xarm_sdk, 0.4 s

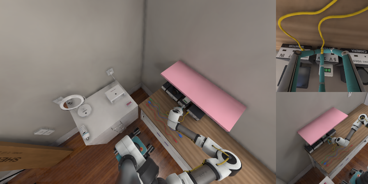R 680 -24 803, 73 -5 -68, 35 89 30, 11, tips 0 -10 198, 10 7 198, -11 7 200. Base. Camera 129 43 1759, 30 36 -88, 76 -65 0
arm.set_servo_cartesian([680.3, -24.0, 802.7, 156.2, 41.7, 142.4])
arm.set_gripper_position(51)
arm.move_thumb(0.0, -10.1, 198.0)
arm.move_index(9.6, 6.6, 198.0)
arm.move_middle(-11.4, 6.9, 199.6)
base.move(0.0, 0.0, 0.0)

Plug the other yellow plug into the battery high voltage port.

arm.set_servo_cartesian([684.1, -24.6, 802.8, 154.1, 40.7, 139.0])
arm.set_gripper_position(0)
arm.move_thumb(0.0, -1.3, 194.9)
arm.move_index(1.6, -5.8, 193.0)
arm.move_middle(-11.3, 6.9, 199.6)
base.move(0.1, 0.0, 0.0)
